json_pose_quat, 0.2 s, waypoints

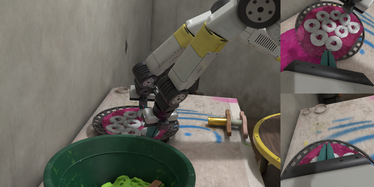R 715 -274 54, 8 -65 -75, -99 -12 0, 4. L 648 -10 56, 27 -47 -84, -86 -50 0, 3. Camera 534 1082 600, 13 -93 -33, -99 -16 4
{"right": {"position": [0.715, -0.274, 0.054], "rotation": [0.231, 0.702, -0.620, 0.263], "gripper": 0.004}, "left": {"position": [0.648, -0.010, 0.056], "rotation": [0.143, 0.832, -0.477, 0.246], "gripper": 0.003}}

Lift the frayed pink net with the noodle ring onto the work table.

{"right": {"position": [0.713, -0.274, 0.074], "gripper": 0.006}, "left": {"position": [0.647, -0.015, 0.074], "rotation": [0.140, 0.833, -0.478, 0.243], "gripper": 0.005}}
